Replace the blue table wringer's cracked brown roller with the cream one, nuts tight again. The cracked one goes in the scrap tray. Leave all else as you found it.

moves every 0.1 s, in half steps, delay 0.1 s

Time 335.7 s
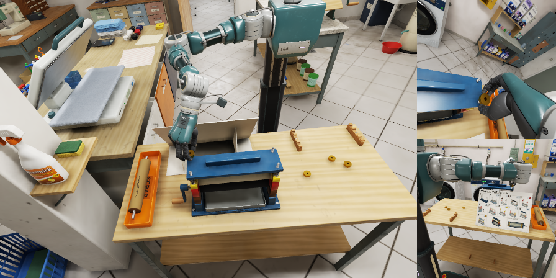C544 R473633371499600497453497412024t515528625i524566626m506567625r490542559l479541553e464587475

hold
hold
hold
R502506502
R502516502
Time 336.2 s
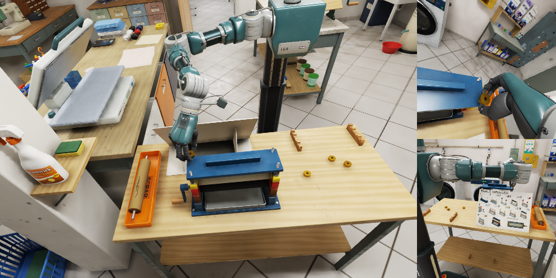C544 R473634371499600497453497412024t515528625i524566626m506567625r490542559l479541553e464587475

R502514502
hold
hold
hold
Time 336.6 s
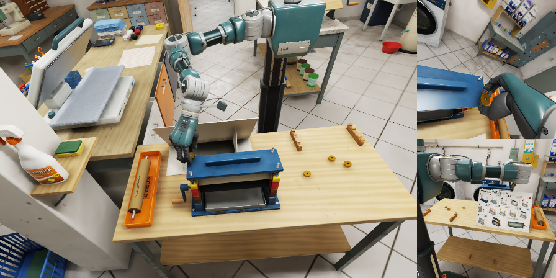C544 R473636371499600497453497412024t515528625i524566625m506567625r490542559l479541553e464587475

R503500504t500503499i500499499m500499499
Rt501500500i500501500m500499500
Rt500499500m500501500
Rt500498500i500501500m500502500
Rt500497500i500502500m500503500
Rt500497500i500503500m500503500
Rt500494500i500506500m500505500r500500502l500500502
Rm500503500
Rt500497500i500502500
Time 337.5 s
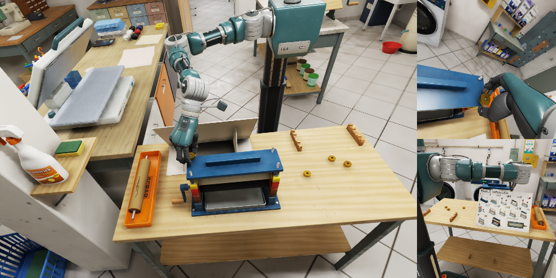C544 R473636371499600497453497412033t515523625i524571626m506571625r490542559l479541554e464587475

Rr500500502l500500502
R502492502
R502482502r500500502
R502470502r500500502l500500501
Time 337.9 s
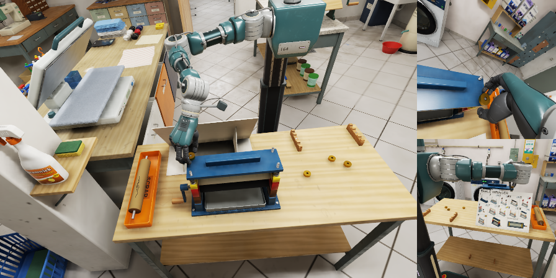C544 R473636371499600497453497412038t515520625i524573626m507573625r490542562l478541557e464587475

R502464502
R509458502t500497500i500503500m500503500l500499501
R519452504r500499501
R551458508500502500500e502486491
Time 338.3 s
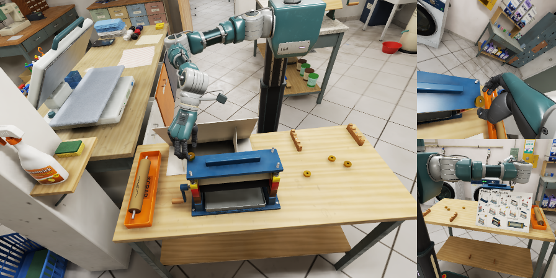C544 R473629371499600497453497412041t515519625i524575626m507575625r490542564l478540558e464586475

R589474514500504500500r500499501l501500501e507488482
R620492518500506500500r500499501
R633498520500508500500l501499501
R635498519502508500500r500499501
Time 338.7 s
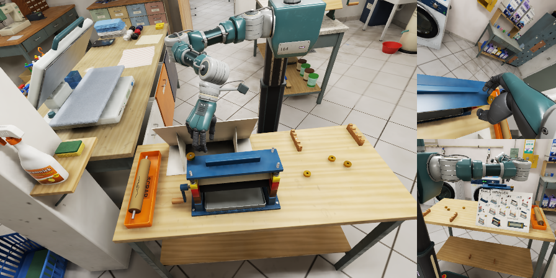C544 R488624373499600497451497413044t515517625i524576626m507576625r490541565l479540559e465584471

R633498520502508500500r500500501
R633500520500506500500e538500435
R633500522500506500500e547496429
R633498520500506500500
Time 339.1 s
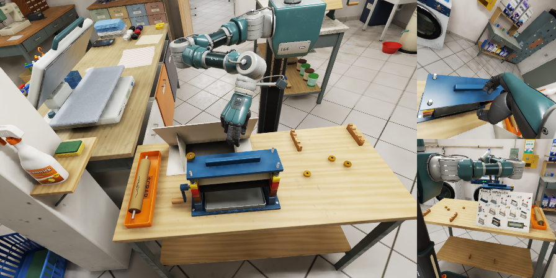C544 R518625377499600497446497416044t515517625i524576626m507576625r490540566l479539559e472585459

R633500520500508500500
R630506518500508500500
R624516519500506500500e577510429
R616530519502506500500e579512437
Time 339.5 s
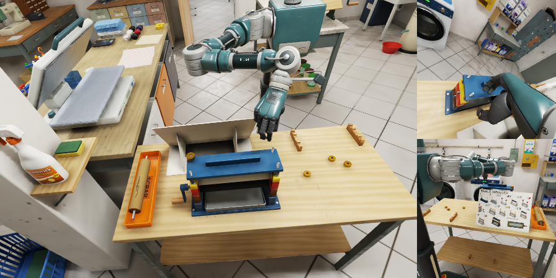C544 R541625380498600497442497419044t515517625i524576626m507576625r490540566l479539559e485586443

R610544518502506500500e580498443
R602560518500508500500e577486449
R595572515500508500500e581498455
R587586515500508500500e580530463
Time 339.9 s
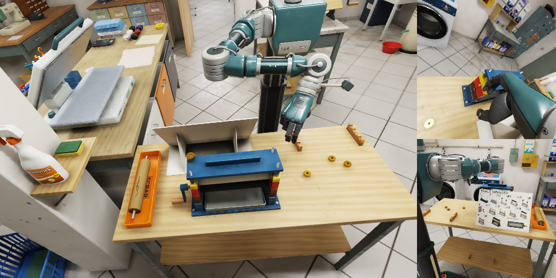C544 R565635383498600498437497422044t515517625i524576626m507576625r490540566l479539559e502585431

R580598512500506500500
R569606510500506498500
R561612510500506498500
R551614510500506500500e558562496
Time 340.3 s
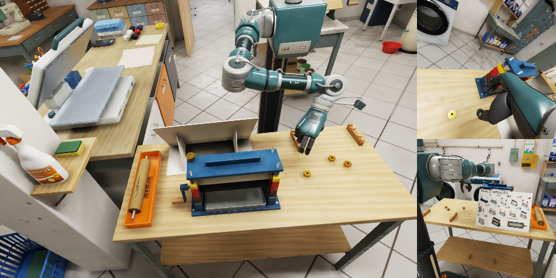C544 R581655385498600498434498425044t515517625i524576626m507576625r490540566l479539559e517594425

R541616510e553558501
R530616506
R519612504498500498500
R511594504
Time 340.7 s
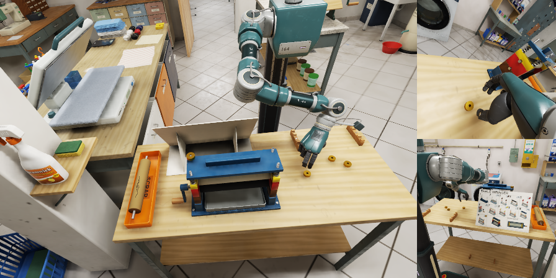C544 R588679386498600499432497427044t515517625i524576626m507576625r490540566l479539559e528607425

R505570503
R502542502
R502518502
hold
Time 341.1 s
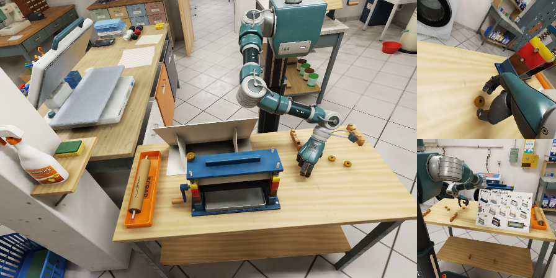C544 R589692386498600498432497427044t515517625i524576626m507576625r490540566l479539559e532616427

hold
hold
R500512502
R500526500
R502530502
